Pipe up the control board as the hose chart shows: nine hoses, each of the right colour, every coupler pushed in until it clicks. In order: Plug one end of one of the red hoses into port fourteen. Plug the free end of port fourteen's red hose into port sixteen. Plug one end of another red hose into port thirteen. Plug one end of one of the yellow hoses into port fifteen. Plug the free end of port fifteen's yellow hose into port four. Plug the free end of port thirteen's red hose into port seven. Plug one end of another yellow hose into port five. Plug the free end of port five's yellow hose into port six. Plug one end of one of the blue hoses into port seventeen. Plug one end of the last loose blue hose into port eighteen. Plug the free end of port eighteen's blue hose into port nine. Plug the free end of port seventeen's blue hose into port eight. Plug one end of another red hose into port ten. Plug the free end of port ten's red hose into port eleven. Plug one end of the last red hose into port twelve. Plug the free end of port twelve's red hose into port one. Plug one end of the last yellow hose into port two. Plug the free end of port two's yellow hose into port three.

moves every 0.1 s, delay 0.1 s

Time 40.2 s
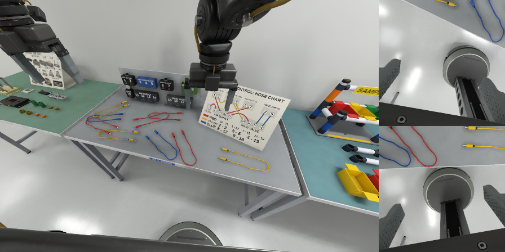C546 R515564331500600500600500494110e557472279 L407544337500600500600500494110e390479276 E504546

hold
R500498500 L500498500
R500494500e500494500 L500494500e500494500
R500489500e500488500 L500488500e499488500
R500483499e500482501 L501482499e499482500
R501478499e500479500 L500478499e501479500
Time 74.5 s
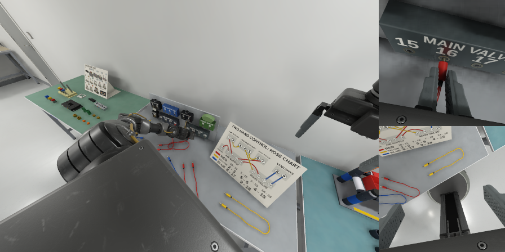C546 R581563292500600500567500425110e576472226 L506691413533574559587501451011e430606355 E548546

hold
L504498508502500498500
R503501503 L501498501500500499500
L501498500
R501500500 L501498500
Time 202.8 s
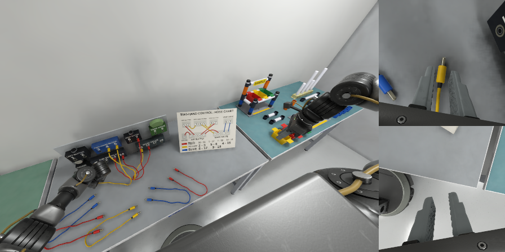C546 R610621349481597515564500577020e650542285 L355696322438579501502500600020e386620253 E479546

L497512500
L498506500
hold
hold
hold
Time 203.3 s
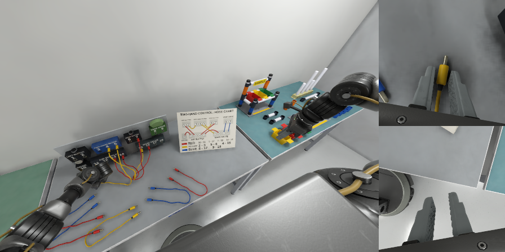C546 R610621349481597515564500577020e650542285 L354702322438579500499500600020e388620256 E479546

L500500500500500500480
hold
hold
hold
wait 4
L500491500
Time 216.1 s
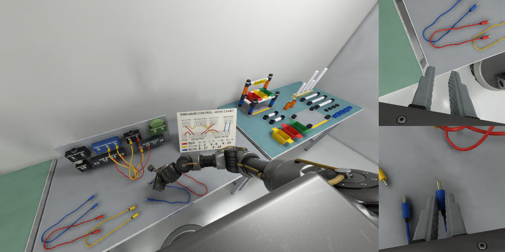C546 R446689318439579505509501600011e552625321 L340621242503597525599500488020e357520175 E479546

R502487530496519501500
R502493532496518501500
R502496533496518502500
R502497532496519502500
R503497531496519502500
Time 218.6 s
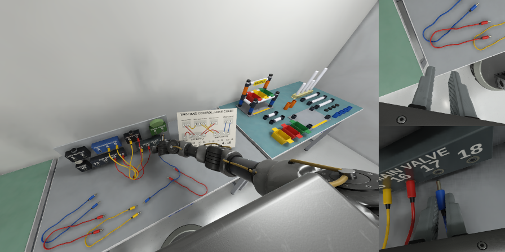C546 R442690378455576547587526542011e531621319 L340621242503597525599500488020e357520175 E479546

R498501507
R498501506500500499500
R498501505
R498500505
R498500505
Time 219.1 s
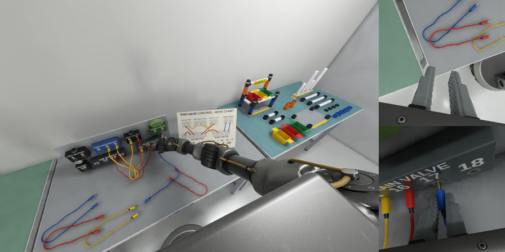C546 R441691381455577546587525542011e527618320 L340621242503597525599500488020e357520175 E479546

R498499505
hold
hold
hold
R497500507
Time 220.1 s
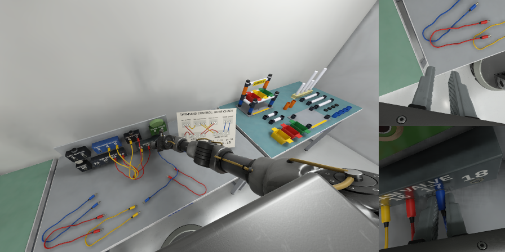C546 R438691385456577546587525542012e518614321 L340620242503597525599500488020e356520176 E479546

R498499506501501502500
R501499500501500501500
R501499499
hold
R501499499500500500500
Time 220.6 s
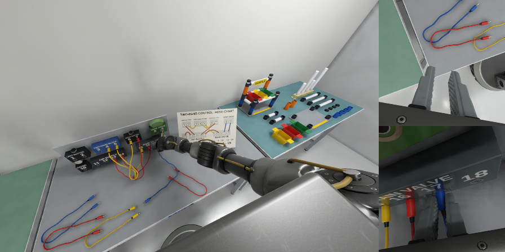C546 R439691383455577546587525542011e523616320 L340621241503597525599500488020e357520174 E479546

hold
hold
R500499499500500501510 L503508508501503500500
R501498499500500501509 L507516517503506500500
R505491497e515503507 L508526525506508499500
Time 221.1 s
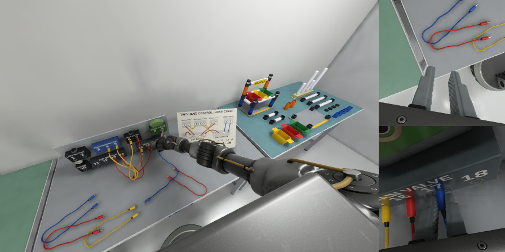C546 R439691384455576546587526542011e522615320 L340623244504597526599500485020e356521175 E479546

R510482495 L509532530507510498500
R517475494500499499500 L511537534507511498500
R523470494499498499500 L512540537508511498500
R531466494498497498500 L512542539508511498500
R538463494497495496500 L512543539508511498500
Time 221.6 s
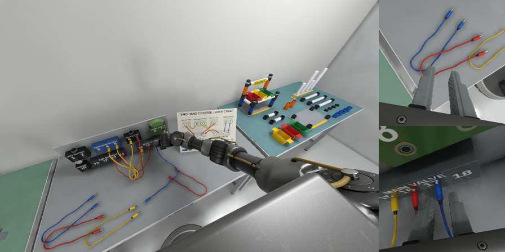C546 R447680381455577545587525543020e536618324 L346641261513592536594499467020e349545181 E479546

R543464495497493494500 L512542538507512497500
R547466496497493494500e535492512 L512542538507512497500
R550469497497493494500e533489512 L513542539507511497500
R552471498497493494500e530486513 L513542539507511497500
R553472497496493493500e529482515 L512542538507511496500
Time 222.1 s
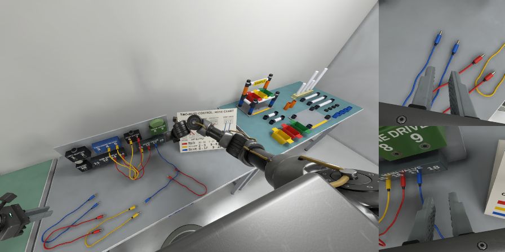C546 R470662379458583537583519552020e557616330 L352663281527586543585499448020e350583192 E479546

R553472497496493493500e532471520 L511542535506511496500
R553471498496492493500e538459524 L510542530505510496500
R552472498497492493500e542452524 L508539525505508497500
R554472497497493492500e544449520 L507534518503505499500
R554472496496493492500e542447515 L505528511
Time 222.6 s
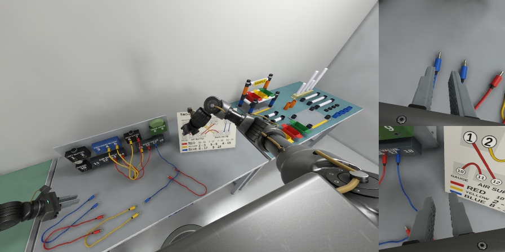C546 R497647377464589528577512562020e576600339 L357684296541579546575499433020e357601215 E479546

R553471496496493493500e541447509 L502516504
R553470496497493493500e541447504
R553471496497493493500e539448499 L499501499
R554471497497493492500e537450495
R551472497498494492500e533452492 L500500500
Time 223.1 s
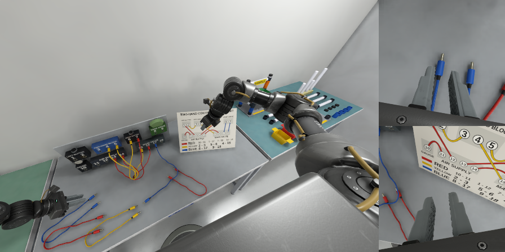C546 R524633375472594521571505571020e597574343 L358691299541579546574500433020e360605222 E479546

R548473497498494493500e529454490
R542475497498494494500e525460489
R533479498498496495500e517470490
R519488499499498497500e509483494
R507495500
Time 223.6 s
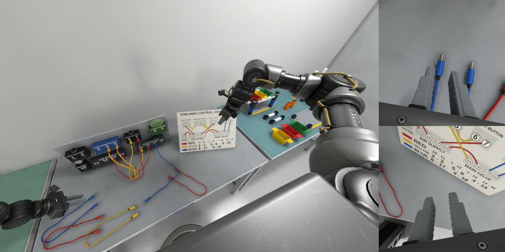C546 R544621374481597516564500577020e611553338 L358690299541579546574500433020e359605222 E479546

hold
hold
hold
L503507503
L506515507
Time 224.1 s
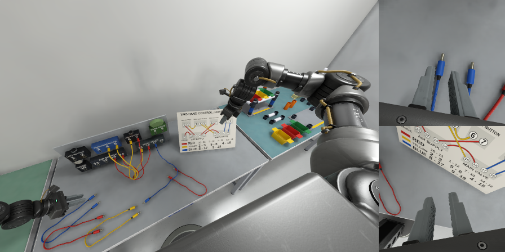C546 R545620374481597516564500577020e612552337 L358691299541579546574500433020e360605222 E479546

L507520508500500499500
L505519507
L504516504
L502513502
L501509501
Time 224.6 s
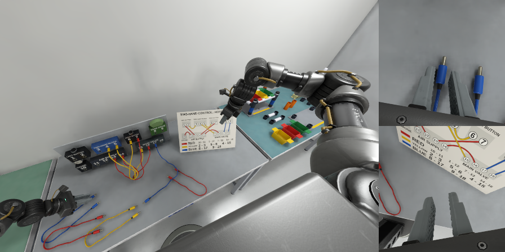C546 R545620374481597516564500577020e612552337 L361700302542579546574499433020e364609230 E479546

R500500499 L501504501
L501502500
hold
L500500500500500500480
hold
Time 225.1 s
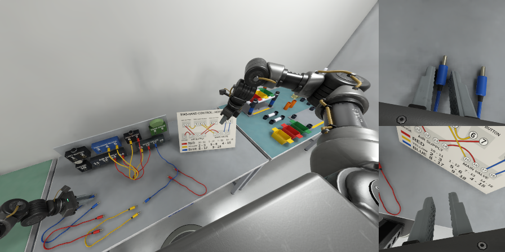C546 R545620374481597516564500577020e612552337 L361701302542579546574500433020e365610232 E479546

hold
hold
hold
L500500499
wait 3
L506495503
L514488506
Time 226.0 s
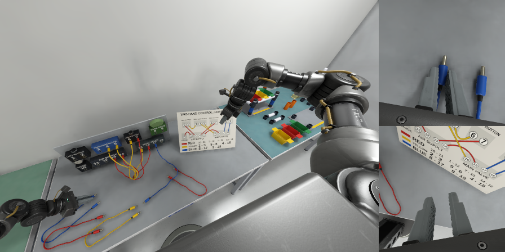C546 R545620374481597516564500577020e612552337 L361701302542579546574499433011e365610232 E479546

L521480508
L525475509
L530470512
L534467515e496496487
L537464516
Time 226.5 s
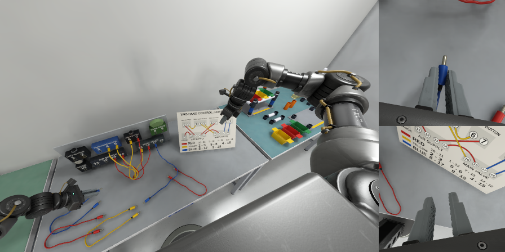C546 R545620374481597516564500577020e612552337 L373689307541579546575500433011e363610223 E479546

L539463516
L539461516500499499500
L539460516500498499500
L539461516499498499500
L538461517499497498500
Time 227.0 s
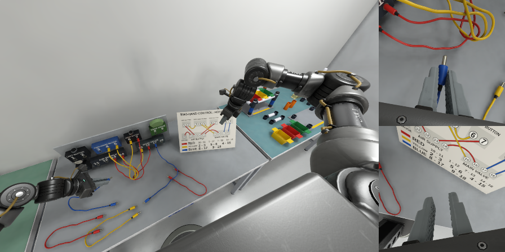C546 R545620374481597516564500577020e612552337 L393670315541579546576499435011e362609222 E479546

L538460517499496498500
L538460516499495498500
L538460516499495498500
L537460516498495498500e500485535
L537459517498495498500e497475539
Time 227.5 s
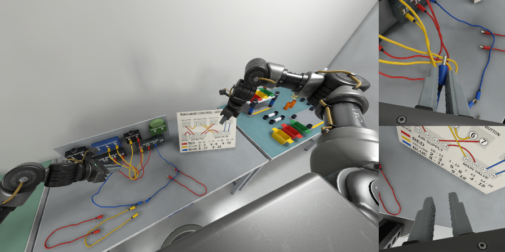C546 R545620374481597516564500577020e612552337 L413649324539578548581496441011e364608233 E479546

L536459517498495497500e496466541
L536459516498495497500e498462542
L536458516498494497500e500456544
L536458516499494497500e505455544
L535458516499493497500e510452544
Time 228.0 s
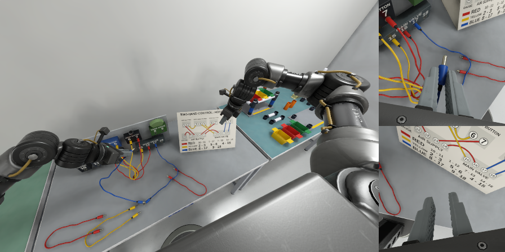C546 R545620374481597516564500577020e612552337 L431628332537578550586491450011e363591255 E479546

L535457516498493497500e515449544
L535457517498493497500e519446542
L535458517498493497500e522447538
L535459517499492497500e526448534
L536460519499491496500e530453532
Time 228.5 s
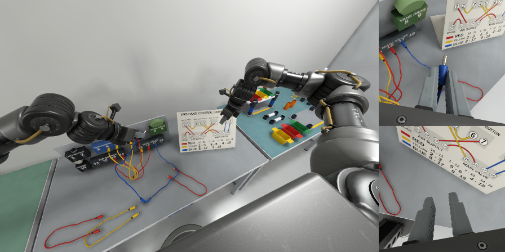C546 R545620374481597516564500577020e612552337 L449606341535578552591485462011e371565276 E479546

L537462521498490496500
L539466524498488495500e543476531
L539473527499486494500e545483528
L536488530499484493500
L530504531499483492500
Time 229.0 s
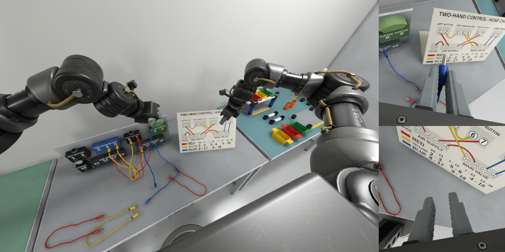C546 R545620374481597516564500577020e612551337 L469590354530576557595476483011e390547292 E479546

L520522530500483492500
L511538528501483493500
L502550524501485494500
L497554520501488494500
L493555516501490495500e498543495
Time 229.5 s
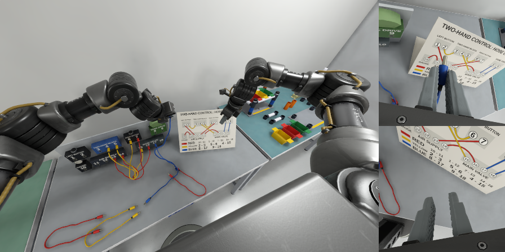C546 R545620374481597516564500577020e612552337 L477606368522574564593464510011e405557299 E479546

L491556514501491496500e498540493
L490556513502491496500e499538492
L489558512502491496500e499540490
L487557511502491496500e500538489
L486556511501491496500e502535489
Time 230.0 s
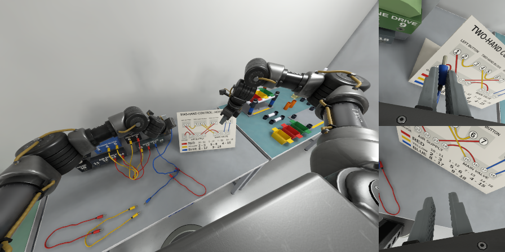C546 R545620374481597516564500577020e612552337 L473634376517571568587457524011e406577297 E479546

L485557510501492497500e505533490
L485557508502492497500e507532490
L483556507502492497500e509531489
L482555506502493497500e511529489
L481554505e513527490
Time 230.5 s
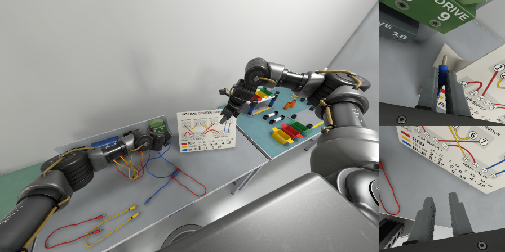C546 R545620374481597516564500577020e612552337 L466662381511569572579451536011e410593292 E479546

L481551504501498499500e515525491
L481546502e515522491
L482539500e514519492
L485531499e513515494
L488524499
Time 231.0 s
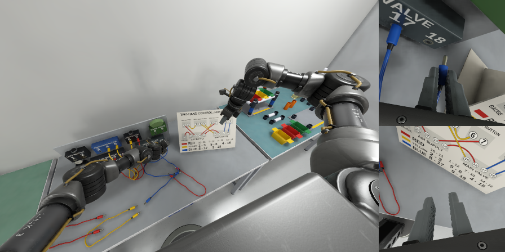C546 R545620374481597516564500577020e612552337 L457685383510568572578449538011e418605288 E479546

L494513499
hold
L499501499
hold
hold
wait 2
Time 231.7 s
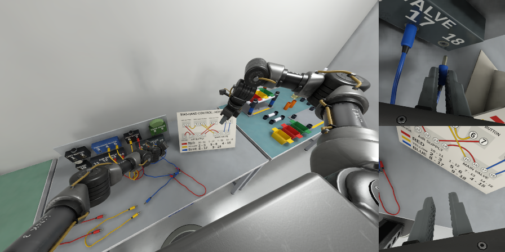C546 R545620374481597516564500577020e612552337 L455690383509568573578449537011e421608286 E479546

hold
L495500503
L491500506
L493501507
L496501506
L498501505
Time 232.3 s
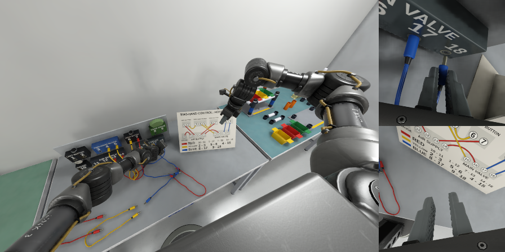C546 R545620374481597516564500577020e612552337 L452690385510568573578449537011e423608287 E479546

L498501505
L497500506
L497499506
L497499505
hold
